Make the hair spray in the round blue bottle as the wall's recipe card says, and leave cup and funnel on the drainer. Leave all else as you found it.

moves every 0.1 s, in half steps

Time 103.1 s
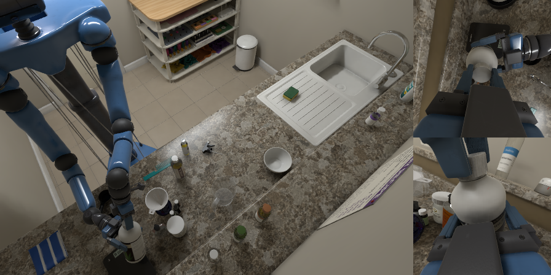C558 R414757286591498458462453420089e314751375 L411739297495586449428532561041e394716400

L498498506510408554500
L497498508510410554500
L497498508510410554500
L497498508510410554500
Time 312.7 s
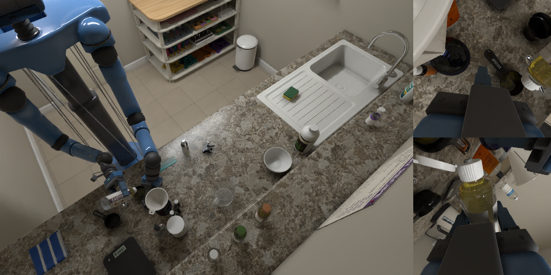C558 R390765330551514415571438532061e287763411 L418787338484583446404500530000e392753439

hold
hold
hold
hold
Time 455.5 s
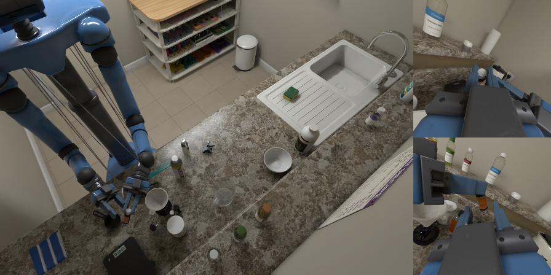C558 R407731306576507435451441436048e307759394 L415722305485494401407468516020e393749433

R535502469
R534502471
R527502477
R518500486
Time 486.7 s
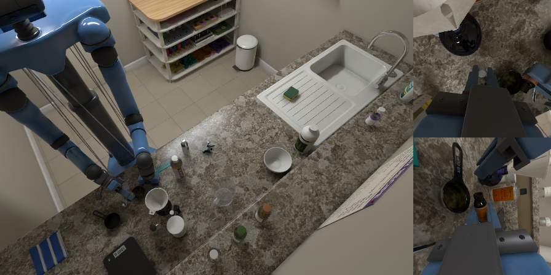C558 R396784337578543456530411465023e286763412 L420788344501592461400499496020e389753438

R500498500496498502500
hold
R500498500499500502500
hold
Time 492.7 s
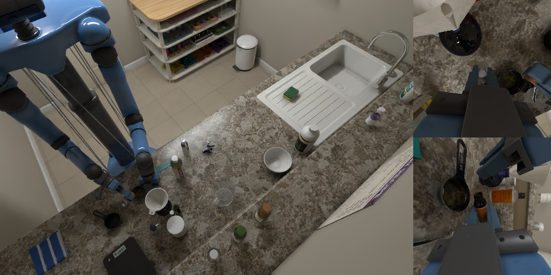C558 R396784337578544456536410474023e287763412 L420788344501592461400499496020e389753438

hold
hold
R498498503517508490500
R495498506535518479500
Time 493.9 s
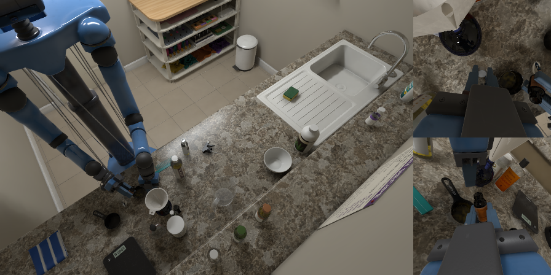C558 R395782342579543456489440421023e283763414 L420788344501592461400499496020e389753438

hold
hold
hold
hold
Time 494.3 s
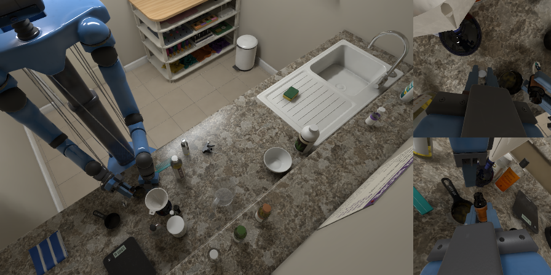C558 R395782342579543456489440421023e284763414 L420788344501592461400499496020e389753438

hold
hold
hold
R504486488500502497500 L494484505501490506500
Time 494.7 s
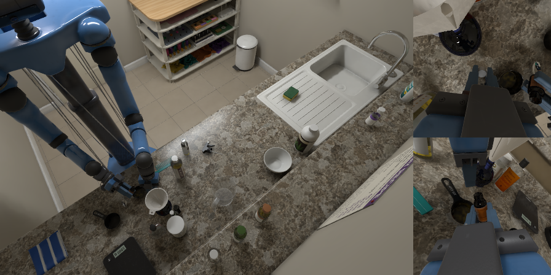C558 R395782342579543456489440421023e284763414 L420787344501592461400499495020e389753438

R511468476499504494500 L484464511501478513500
R521448458497506490500 L471438516501464523500
R528430441493508485500 L462418522502452531500
R531422434492510484500 L458408524504446535500
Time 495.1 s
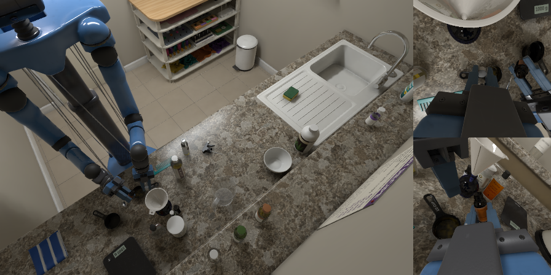C558 R400769331580534451479439424023e290763409 L413772348496592461408481465020e389753438

R530420433493510485500 L456404522503444537500
R530420433495510484500 L456404520495444536500
R531418434493510482500 L458404516490442537500
R531418434493510482500 L466406509485442541500
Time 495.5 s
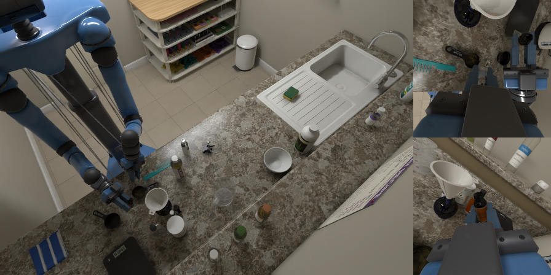C558 R407751316579522443466438429023e300761400 L404751352489588453440457433020e389752436

R530418433493510482500 L473410500484442543500
R529420434493510485500 L483420485487444545500
R528426439493510485500 L494428471493448547500
R521444451496508489500 L506438458502450548500
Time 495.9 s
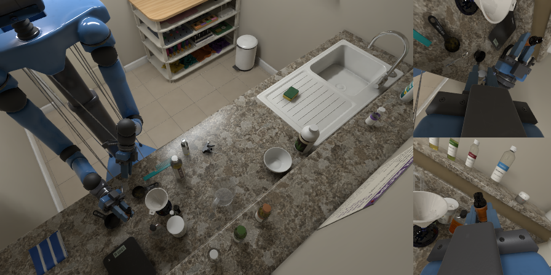C558 R413735302577510437454440435023e311757390 L401734348483579441490439421020e391749432

R514462468498504493500 L516446445509452549500
R506480485498502496500 L527454433517454547500
L536460425524454548500
L541464421531454545500
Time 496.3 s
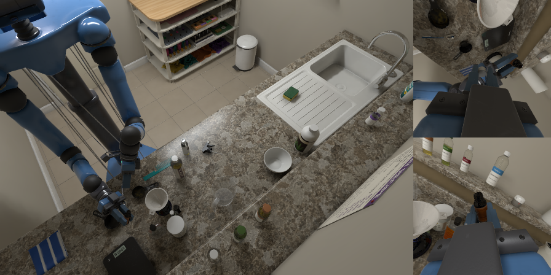C558 R415731299576508436452440436023e314755387 L408725332474580446539457418020e399737418

L542466419535456543500
L542466416532456541500
L539466420524456538500
L532474439514462528500
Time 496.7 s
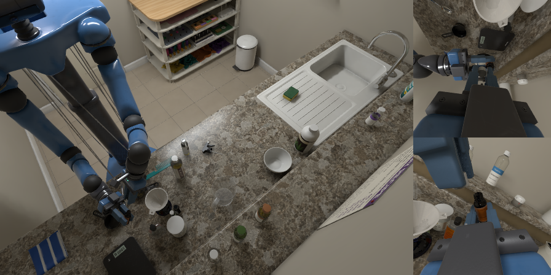C558 R415732299576508436452440436023e314755387 L417718315465582455572492431020e408714403

L521482461507474518500
L509490482503486510500
hold
R499498502 L500500500
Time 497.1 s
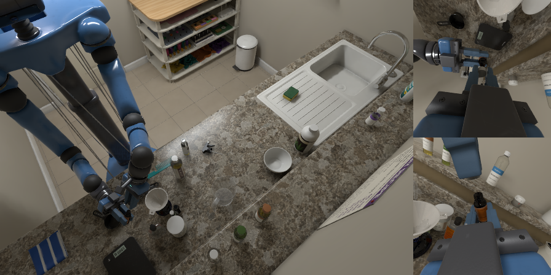C558 R415731299576508436452440436023e314755387 L419716311464581453578498437020e410708401

hold
hold
L498504496
L495510494500502500500
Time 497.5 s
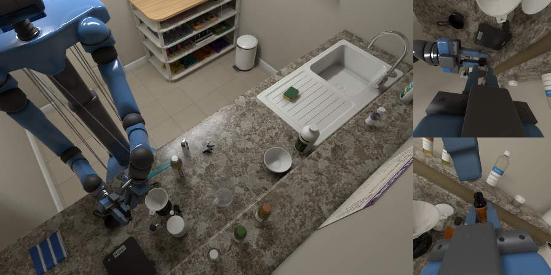C558 R415731299576508436452440436023e314755387 L418717310464581453578498437020e410708401

L491518488
L489524484500502500500
L489522487
L493514490
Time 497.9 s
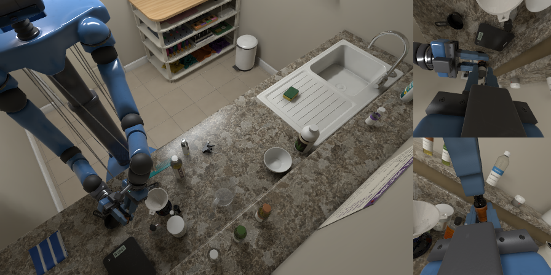C558 R415731299576508436452440436023e314755387 L416722307463581454577499436020e408708400

L495510494
L495508496
L497508498
L498504499
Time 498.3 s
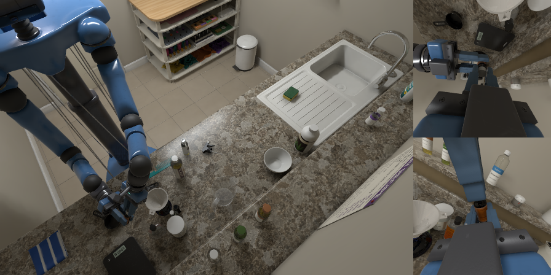C558 R415732299576508436452440436023e314755387 L416723306463581454577498436020e407709400

hold
hold
L498502499484536478500
L498502499466574458500
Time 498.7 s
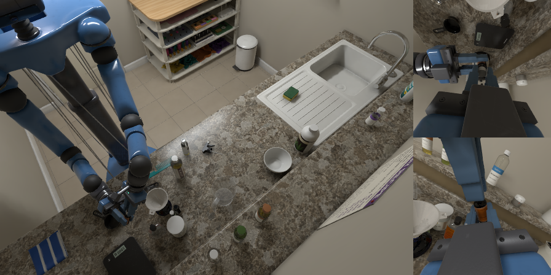C558 R415732299576508436452440436023e314755387 L416723306464581453563484424020e407709400

L497502500461586452500
L499504502462586450500
L499504502462586450500
L497504500462588450500
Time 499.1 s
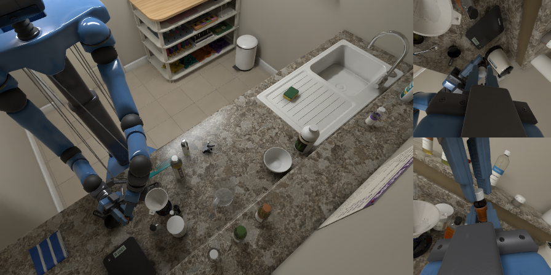C558 R415732299576508436452440436023e314755387 L416723306464580453494448415020e407709400

L497504500462588450500
L497504500462588450500
L497504500462588450500
L499504502462586450500
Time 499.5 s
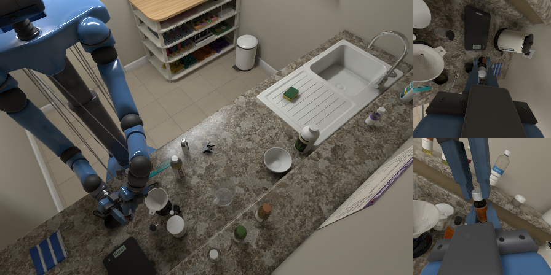C558 R415732299576508436452440436023e314755387 L416723306463580453428444459020e407708400

L499504502461586449500
L499504502461588449500
L500504500462588450500
L498504499464586448500
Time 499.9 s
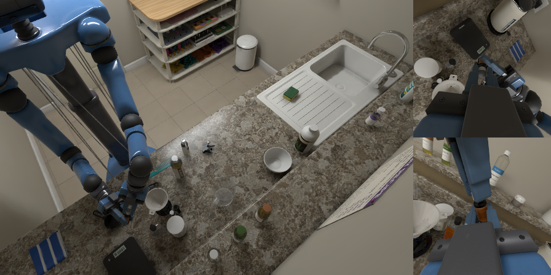C558 R415732299576508436452440436023e314755387 L415723306463580453408474529020e408708400

L500504500461586449500
L499504502461588449500
L499504502461586449500
L499504502461586449500
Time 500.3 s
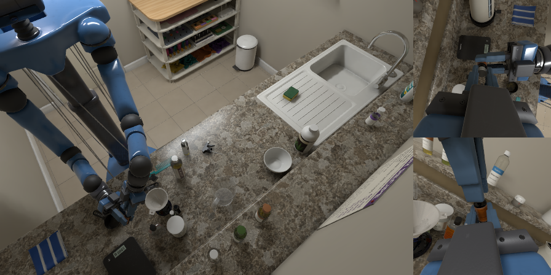C558 R415732299576508436452440436023e314755387 L415723306463580453445522581020e407709400

L500504500461586449500
L500504500461586449500
L500504500461586449500
L500504500461586449500
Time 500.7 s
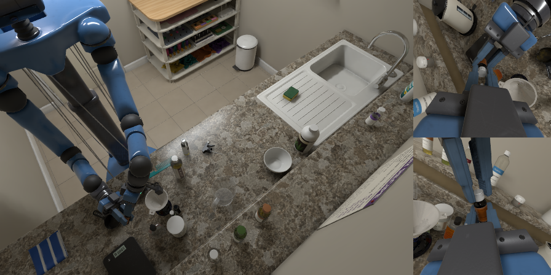C558 R415732299576508436452440436023e314755387 L415724306463580453517555582020e407709400

L500504500461586449500
L500504500464580451500
L500504500478550469500
L498504499493518490500
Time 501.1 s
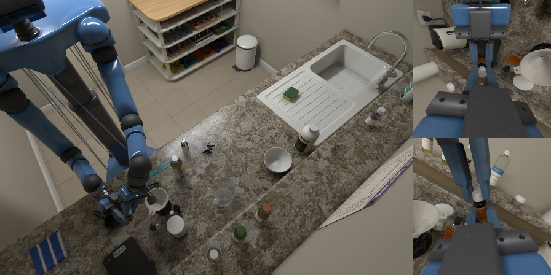C558 R415732299576508436452440436023e315755387 L415724306463581454564558550020e407709400

hold
hold
L500500500
hold
